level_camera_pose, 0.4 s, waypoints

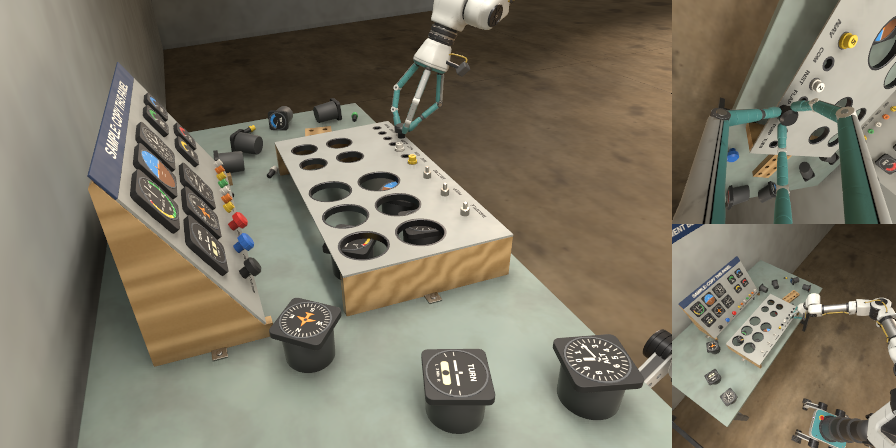R 126 480 1186, -40 91 -12, -87 -42 -26, 23, tips 0 -11 195, 19 7 199, -20 7 199. Base. Camera 1392, -4 53 85, 100 8 0
R531620547460591488413458474023t500500500i500500500m500500500 B500500500

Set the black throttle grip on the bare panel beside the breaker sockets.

R531621547459591488413458474028t500497500i502501500m497502500
